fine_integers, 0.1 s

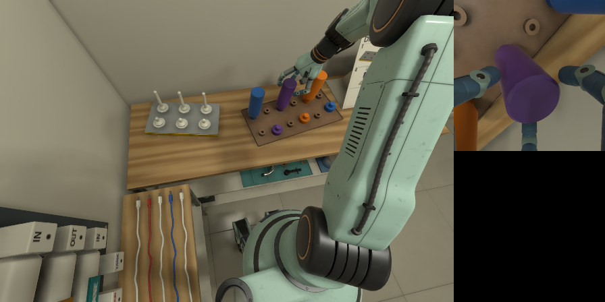R 517 -193 954, 20 25 -95, 91 30 27, 67, tips 0 -41 146, 36 21 146, -36 21 147. Base. Head -14 64. Camera 32 195 1507, 42 -11 -90, -25 -97 0
51670,-19294,95357,17751,25205,5120,6712,0,-4142,14606,3593,2080,14619,-3616,2086,14696,0,0,0,-2509,11187

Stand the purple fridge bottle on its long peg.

51671,-19296,95357,17749,25195,5109,6610,0,-3946,14655,3410,1985,14671,-3359,1938,14699,3,2,-1,-2509,11181
